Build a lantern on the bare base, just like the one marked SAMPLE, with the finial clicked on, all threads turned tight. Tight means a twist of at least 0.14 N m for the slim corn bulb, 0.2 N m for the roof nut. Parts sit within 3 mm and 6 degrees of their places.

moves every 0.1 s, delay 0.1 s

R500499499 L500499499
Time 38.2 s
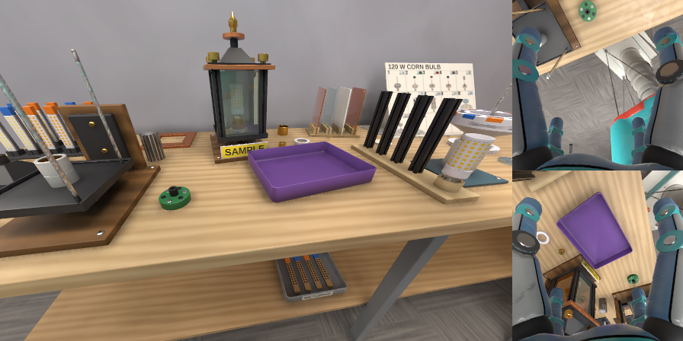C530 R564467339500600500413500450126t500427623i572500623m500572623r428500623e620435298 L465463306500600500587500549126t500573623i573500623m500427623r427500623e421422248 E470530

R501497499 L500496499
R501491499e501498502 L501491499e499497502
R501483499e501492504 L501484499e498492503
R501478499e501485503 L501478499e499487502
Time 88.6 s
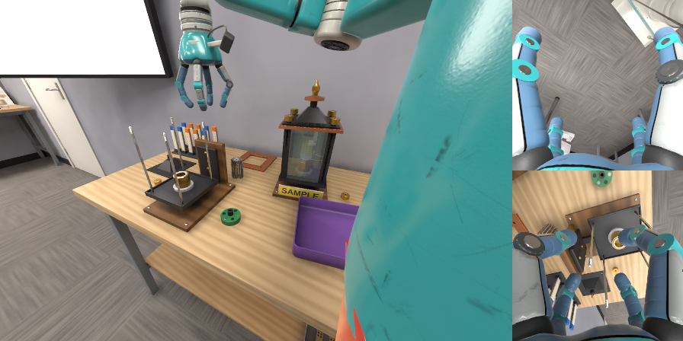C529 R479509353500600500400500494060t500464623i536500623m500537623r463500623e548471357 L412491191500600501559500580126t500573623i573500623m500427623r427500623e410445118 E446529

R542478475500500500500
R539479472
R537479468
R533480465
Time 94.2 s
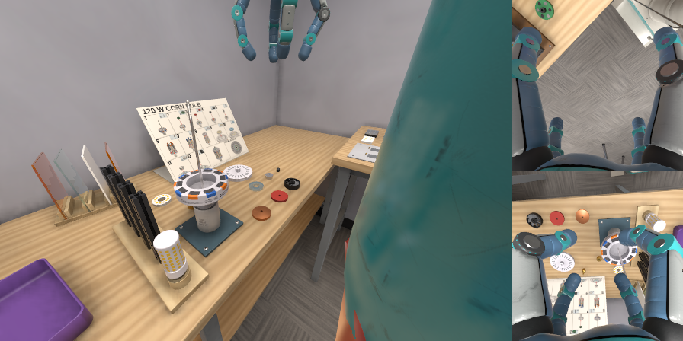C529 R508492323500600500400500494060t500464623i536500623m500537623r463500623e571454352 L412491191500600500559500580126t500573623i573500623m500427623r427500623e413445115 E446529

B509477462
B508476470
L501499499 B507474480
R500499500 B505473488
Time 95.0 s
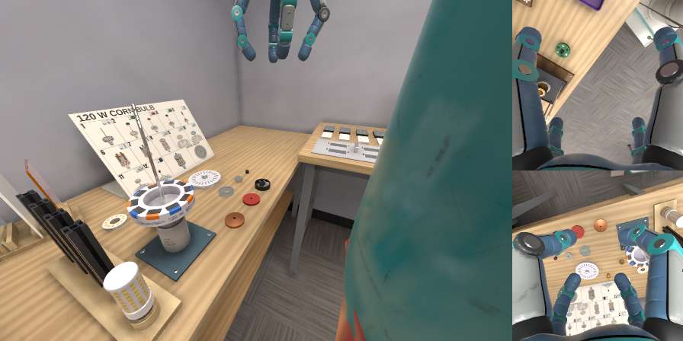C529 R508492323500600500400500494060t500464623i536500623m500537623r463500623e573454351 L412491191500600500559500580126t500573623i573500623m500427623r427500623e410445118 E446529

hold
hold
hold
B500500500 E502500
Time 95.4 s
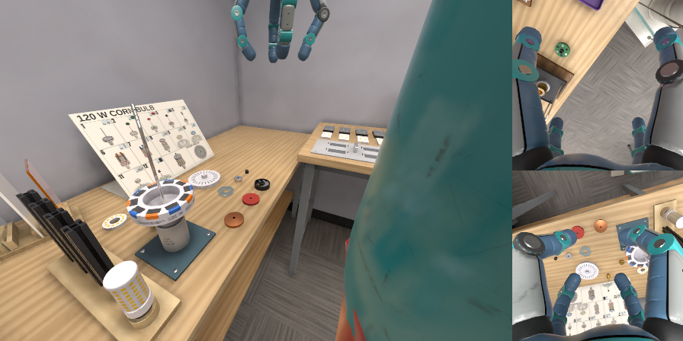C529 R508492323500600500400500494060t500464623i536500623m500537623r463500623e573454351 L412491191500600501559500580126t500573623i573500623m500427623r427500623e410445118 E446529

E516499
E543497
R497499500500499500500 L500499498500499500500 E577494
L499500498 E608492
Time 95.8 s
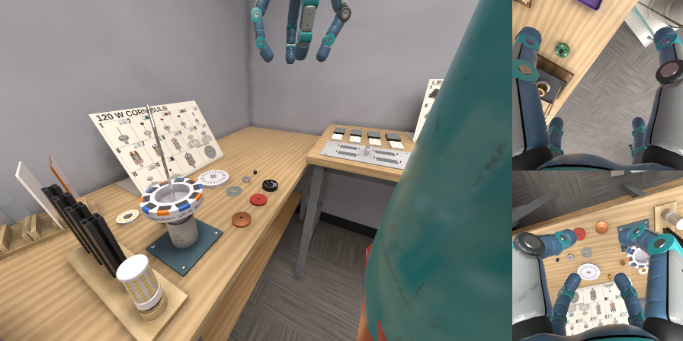C528 R522492321500600500400500509060t500464623i536500623m500537623r463500623e591454339 L407491205500600501571500571126t500573623i573500623m500427623r427500623e395445133 E454528

R499499500 L501499498 E630490
R503498497 L503498498 E641490
R503498497 L502498500 E638490
R501499500500501500500 L500499503500501500500 E622491
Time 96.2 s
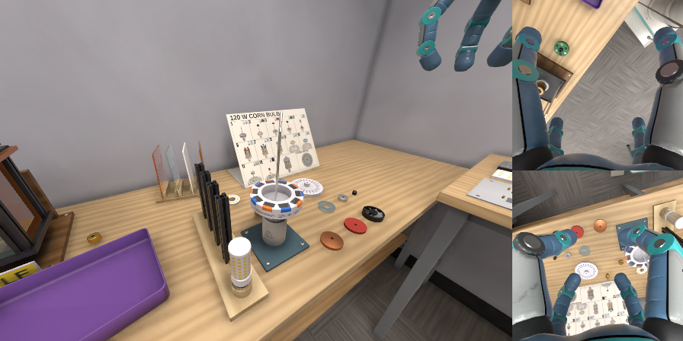C525 R574493287500600500427500568060t500464623i536500623m500537623r463500623e640455260 L413492266500600501599500513126t500573623i573500623m500427623r427500623e358446217 E492525

R501500500 E595493
E560496
hold
hold
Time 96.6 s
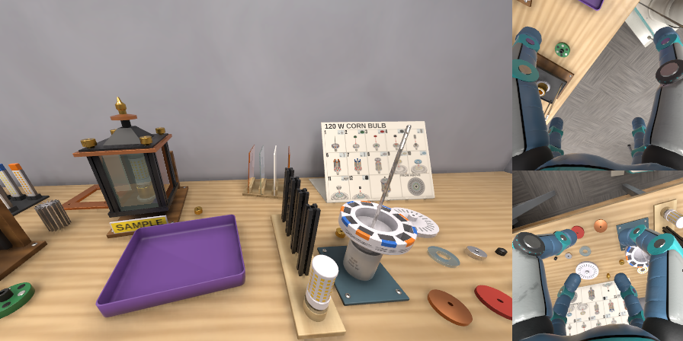C524 R587494266500600500448500585060t500464623i536500623m500537623r463500623e643456222 L425493287500600501599500486126t500573623i573500623m500427623r427500623e361447254 E507524

hold
hold
hold
hold
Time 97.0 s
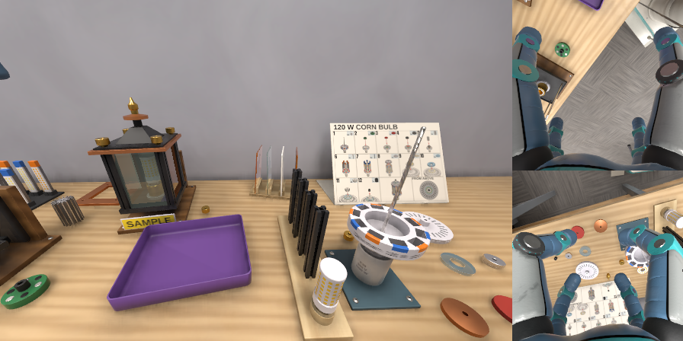C524 R588494265500600500449500586060t500464623i536500623m500537623r463500623e643456220 L426493288500600501599500485126t500573623i573500623m500427623r427500623e361447256 E508524

L514506501500490500500t500497500i497500500m500503500r503500500
L529513502500479500500t500489500i489500500m500511500r511500500
L541518503500471500500t500488500i488500500m500512500r512500500
L546521503501466499500t500490500i489500500m500511500r511500500
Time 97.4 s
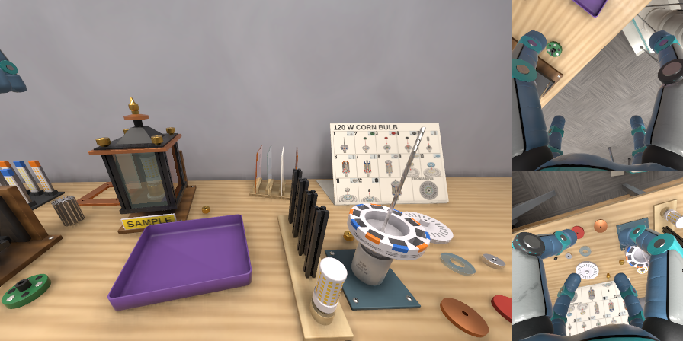C524 R588494265500600500449500586060t500464623i536500623m500537623r463500623e643456220 L437498289500600500599500512113t500563623i563500624m500437624r437500624e367449270 E508524

L549522503501464499500t500493500i489500500m500511500r511500500e538506551
L549521503501463499500t500494500i489500500m500511500r511500500
L549521503500463499500t500495500i489500500m500511500r511500500
L550522503500463499500t500495500i489500500m500511500r511500500
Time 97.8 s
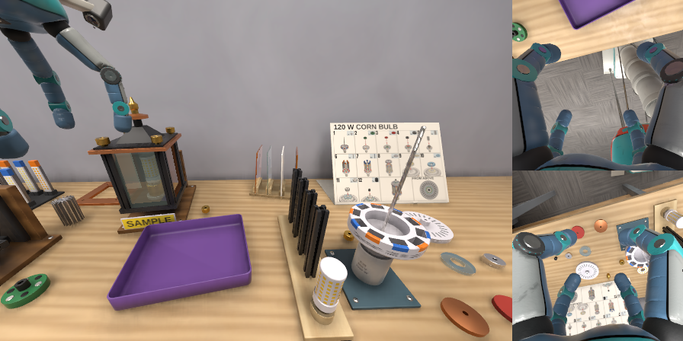C524 R588494265500600500449500586060t500464623i536500623m500537623r463500623e643455220 L459508290500600500578500563092t500555624i551500623m500449623r449500623e386452291 E508524

L549522503501463499500t500493500i489500500m500511500r511500500
L549522502501463499500t500492500i488500500m500512500r512500500
L550522502500463499500t500491500i489500500m500511500r511500500
L549522503500464499500t500491500i495500500m500505500r505500500e553509516
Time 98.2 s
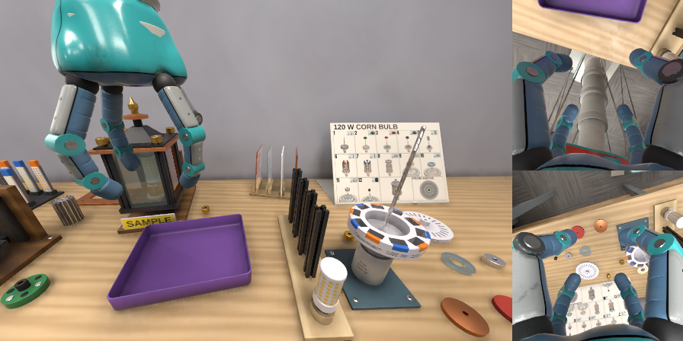C524 R588494265500600500449500586060t500464623i536500623m500537623r463500623e643456220 L484520291500600500525500597068t500545624i537500624m500463624r463500624e410457303 E508524

L549522503500463499500t500491500i496500500m500504500r504500500e551511512
L549522503501463499500t500497499i493500498m500507498r507500498e550514508
L549523502500463500500t500486496i476500492m500524492r524500492
L549522502500463500500t500496500i498500500m500502500r502500500
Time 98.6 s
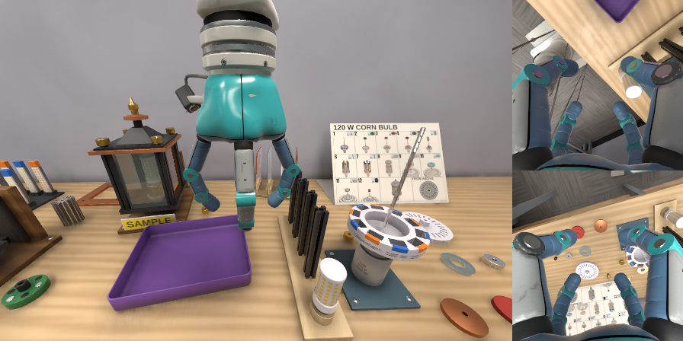C524 R588494265500600500449500586060t500464623i536500623m500537623r463500623e643456220 L504530292499600500476500597052t500537622i528500622m500472622r472500622e433463307 E508524

L546521502501462499500t500485497i485500495m500515495r515500495
L544523502501462499500t500502501i512500503m500488503r488500503
L541528502500467499500t500503501
L536532502500475500500t500506502i512500503m500488503r488500503
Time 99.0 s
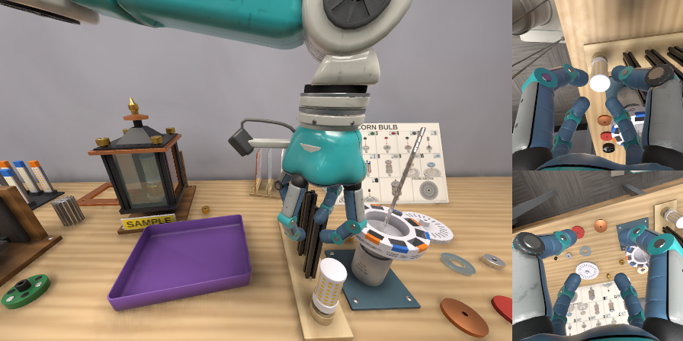C524 R588494265500600500449500586060t500464623i536500623m500537623r463500623e643456220 L525543293500600500426500567049t500533623i530500622m500470622r470500622e453472304 E508524

L522532501500487500500
L509529500
L502516500
L500504499501500499500
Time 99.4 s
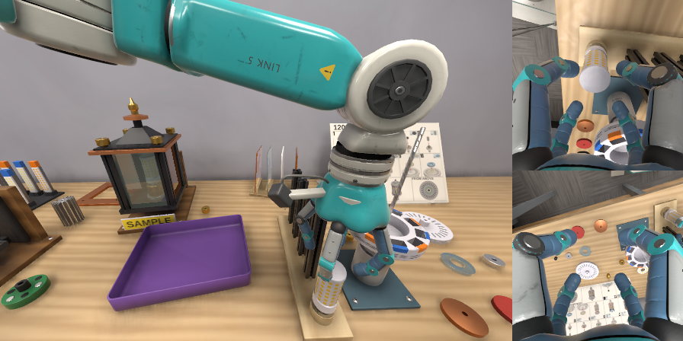C524 R588494265500600500449500586060t500464623i536500623m500537623r463500623e643456220 L530554294500600500421500562053t500534623i533500623m500467623r467500623e460480301 E508524

hold
L500499499500500500500
hold
hold
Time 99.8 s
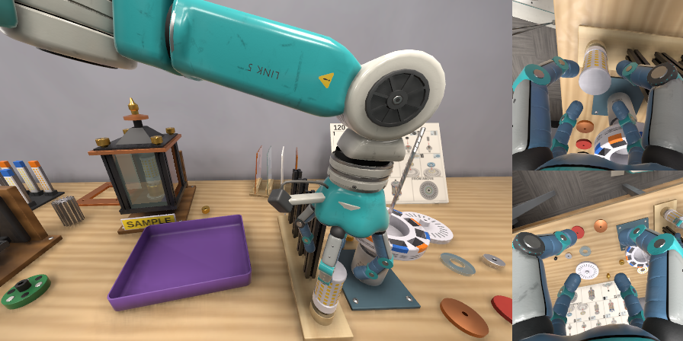C524 R588494265500600500449500586060t500464623i536500623m500537623r463500623e643456220 L530554293500600500421500562054t500534623i533500623m500467623r467500623e460480301 E508524

L501504498t500496500i496500500m500504500r504500500
L502511496t500495500
L501514497t500495500i495500500m500505500r505500500
L500513499t500495500i495500500m500505500r505500500
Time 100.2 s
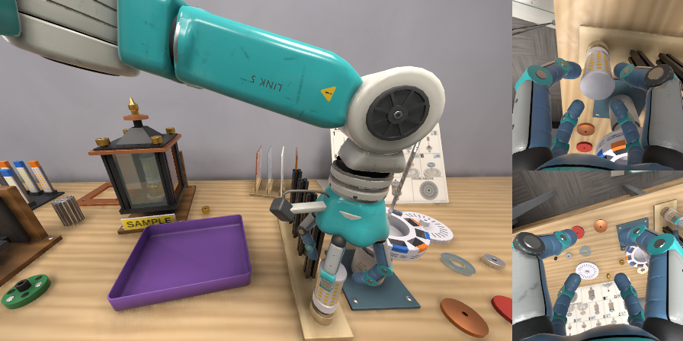C524 R588494265500600500449500586060t500464623i536500623m500537623r463500623e643456220 L530559293500600500421500562044t500529623i529500623m500471623r471500623e461483301 E508524

L500507500t500495500i496500500m500504500r504500500
Lt500495500i495500500m500505500r505500500
Lt500495500i495500500m500505500r505500500
Lt500495500
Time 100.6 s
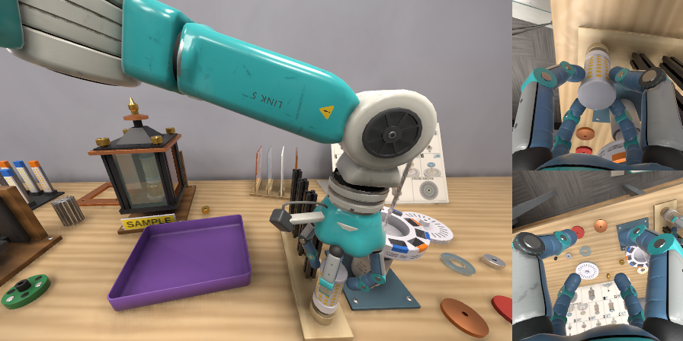C524 R588494265500600500449500586060t500464623i536500623m500537623r463500623e643456220 L530560293500600500421500562035t500524624i525500623m500475623r476500623e461484300 E508524

Lt500500499i501500500m500499500r505500500
Lt500487494i482500492m500519492r518500492
Lt500475485i465500478m500535478r533500478
L500497499t500473484i463500475m500537475r535500475
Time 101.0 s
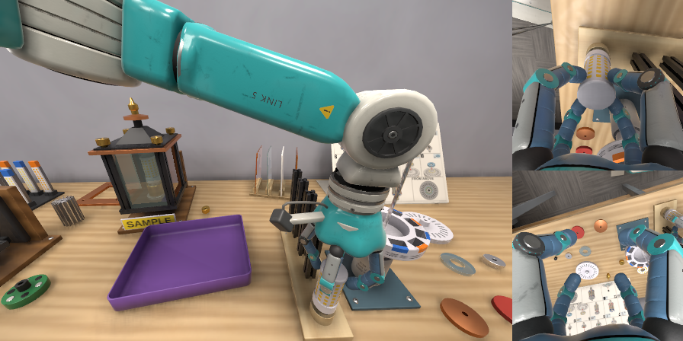C524 R588494265500600500449500586060t500464623i536500623m500537623r463500623e643456220 L530560293500600500421500562031t500522622i523500623m500477623r478500623e461484300 E508524

L500493499t500476487i467500479m500533479r531500480
L500488499t500477487
L500483500
L500480500
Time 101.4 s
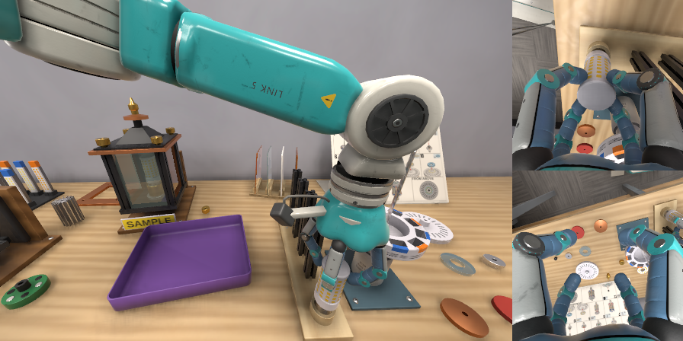C524 R588494265500600500449500586060t500464623i536500623m500537623r463500623e643456220 L530556293500600500421500562031t500521622i523500622m500477622r479500622e461481301 E508524

L499479499t500474484i463500475m500536475r535500476
L500481499t500471481i460500470m500540470r538500471
L500488500t500469479i458500466m500542466r540500467
hold
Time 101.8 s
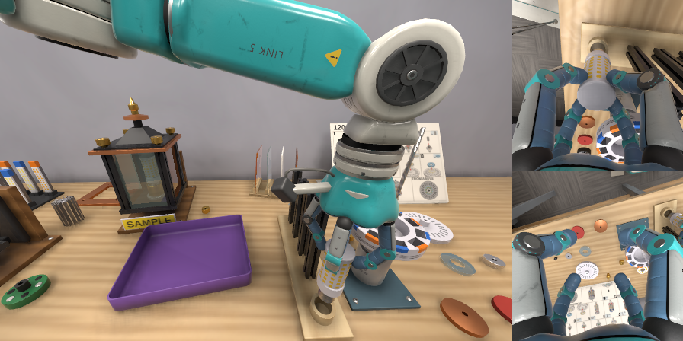C524 R588494265500600500449500586060t500464623i536500623m500537623r463500623e643456220 L530549293500600500421500562030t500521622i523500622m500477622r479500622e460477302 E508524

hold
hold
E507500
E530500
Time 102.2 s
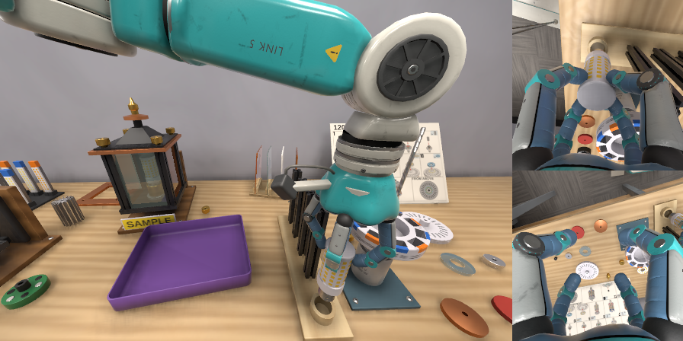C524 R588494263500600500450500587060t500464623i536500623m500537623r463500623e643456217 L531549292500600500422500563030t500521622i523500622m500477622r479500622e461477302 E509524

E562500
E595500
E618500
E627500
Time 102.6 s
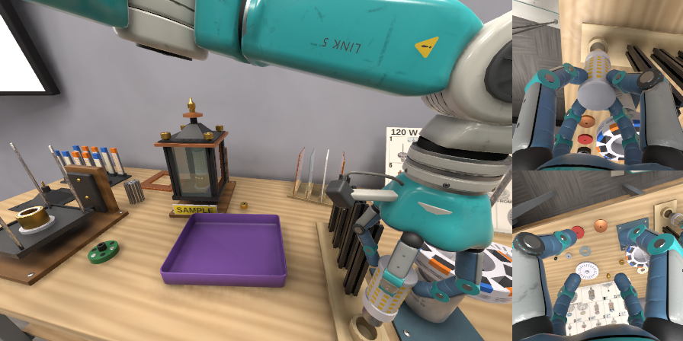C524 R595494225500600500489500599060t500464623i536500623m500537623r463500623e627456161 L555549274500600500454500589030t500521622i523500622m500477622r479500622e494477311 E532524

E621500
E599500
E564500
hold
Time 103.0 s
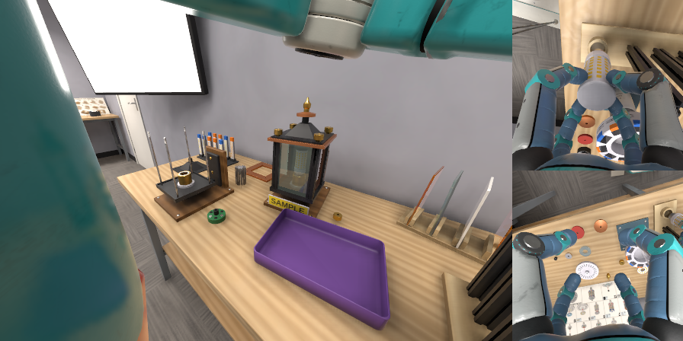C524 R586494187500600500529500596060t500464623i536500623m500537623r463500623e590456116 L569549249500600500493500600030t500521622i523500622m500477622r479500622e528477307 E556524

hold
hold
hold
hold
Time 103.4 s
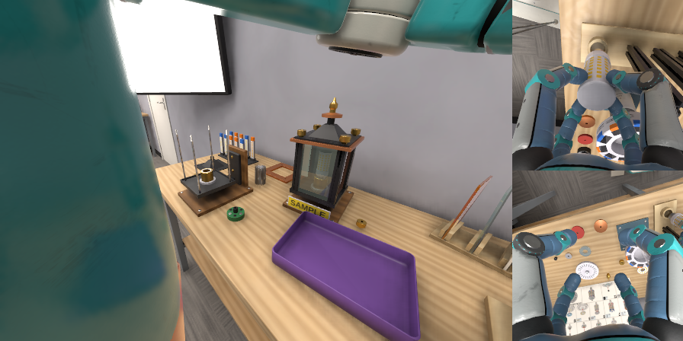C524 R585494185500600500532500595060t500464623i536500623m500537623r463500623e587456114 L569549247500600500495500600030t500521622i523500622m500477622r479500622e530477306 E557524

hold
L498489510500497500500
L495480523500494500500
L493475534500492500500
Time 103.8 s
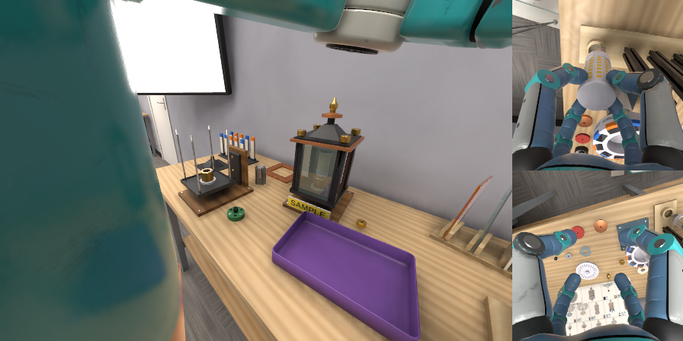C524 R585494185500600500532500595060t500464623i536500623m500537623r463500623e587456114 L568544254500600500489500599030t500521622i523500622m500477622r479500622e528474311 E557524

L491475541500491500500
L489478546500489500500
L487483548500488500500
R499498500 L485485548500487500500
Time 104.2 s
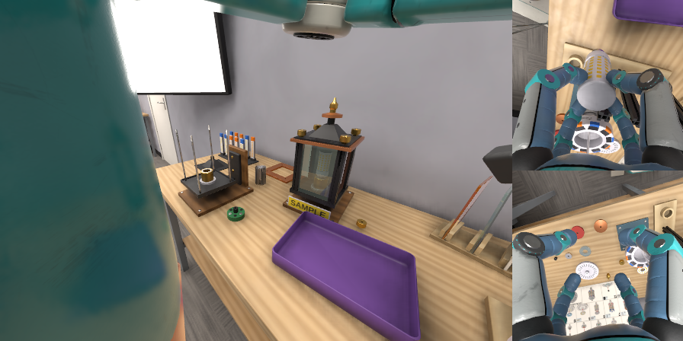C524 R585494185500600500532500595060t500464623i536500623m500537623r463500623e587456114 L564536272500600500475500597030t500521622i523500622m500477622r479500622e519468328 E557524

L484485548500487500500
L483486547501488500500i458500465m501542465
L482486546501487501500m501542465
L480485546500486501500m501542465
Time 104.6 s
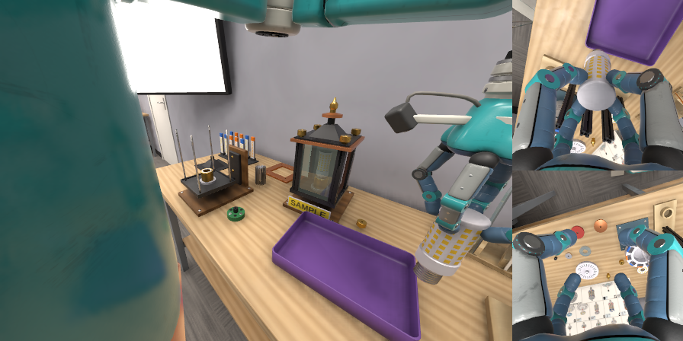C524 R585494185500600500532500595060t500464623i536500623m500537623r463500623e587456114 L556529296500600500454500589030t500521622i522500622m500477622r479500622e504463342 E557524

L479485546500487500500m501542466e461486524
L478485546500487500500m501542466
L476485543500487500500m501542466
L474485543501486500500m501542466
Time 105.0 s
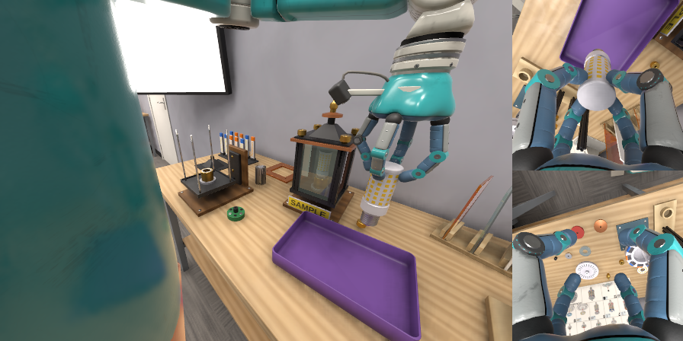C524 R585494185500600500532500595060t500464623i536500623m500537623r463500623e587456114 L547523316501600500436501577030t500521622i522500622m500477622r479500622e486458352 E557524

L473485542500486501500m501542466
L472485541500487501500m501542466
L471485540500487500500m501542466r540499467
L469485539500487500500m502542466r540499467
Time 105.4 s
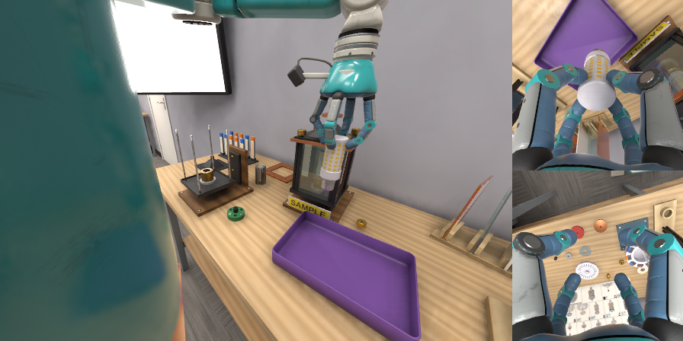C524 R585494185500600500532500595060t500464623i536500623m500537623r463500623e587456114 L536518333500600499423501564030t500521622i522500622m500477622r479500622e467455357 E557524

L467485538501486500500i458499465m502542465r540499467
L466484537501486500500i458499465m502542465r540499467
L465484536500487501500i458499465m502542466r540499467
L463485535500487501500i458499465m502542466r540499467
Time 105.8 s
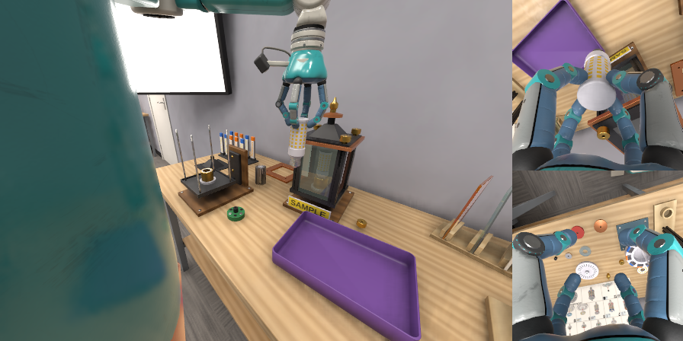C524 R585494185500600500532500595060t500464623i536500623m500537623r463500623e587456114 L520511352500600500411500545030t500521622i522500622m500477622r479500622e449452357 E557524

L462485533500486500500i458499465m502542465r540499467
L461485531500486500500i458499465m502542465r540499467
L461485530500487500500i458499465m502542465r540499467
L459485529501487500500i458499465m502542466r540499467
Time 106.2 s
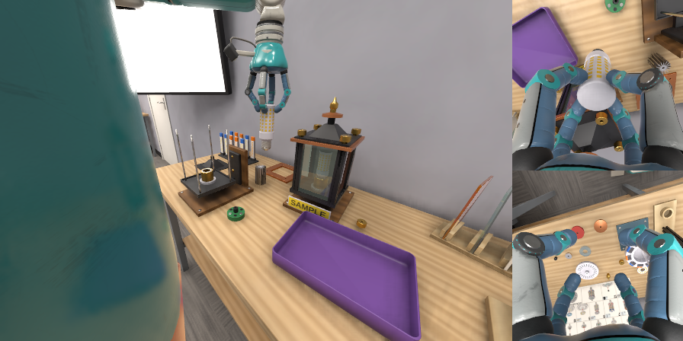C524 R585494185500600500532500595060t500464623i536500623m500537623r463500623e587456114 L505505365500600499404501527030t500521622i522500622m500477622r479500622e432450353 E557524

L458485528500487501500i458499465m502542466r540499467
L458485527500487501500i458499465m502542466r540499467
L458486527500487500500i458499465m502542466r540499467
L456487525500487500500i458499465m502542466r540499467
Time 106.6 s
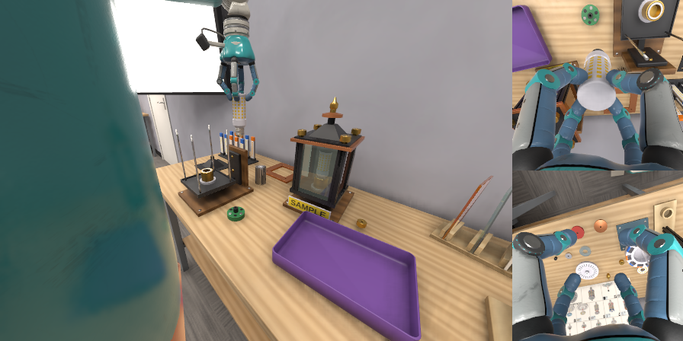C524 R585494185500600500532500595060t500464623i536500623m500537623r463500623e587456114 L484499379500600499400500505030t500521622i522500622m500477622r479500622e419448347 E557524

L456491523500488500500i458499465m502542466r540499467
L461507519501490500500i458499465m502542466r540499467
L466525515501491501500i458499465m502542466r540499467
L472538512500493501500i458499465m502542466r540499467e490504494
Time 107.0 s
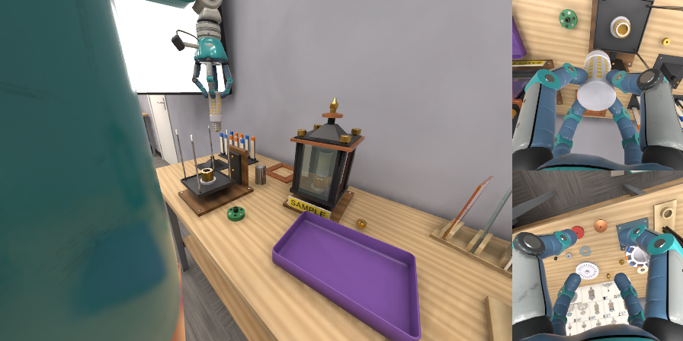C524 R585494185500600500532500595060t500464623i536500623m500537623r463500623e588456114 L469503387500600500400500491030t500521622i522500622m500477622r479500622e411447341 E557524

L477543509500494500500i458499465m502542466r540499467
L480544508500495500500i458499465m502542466r540499467
L480543507500495500500i458499465m502542466r540499467
L484536506500496500500i458499465m502542466r540499467
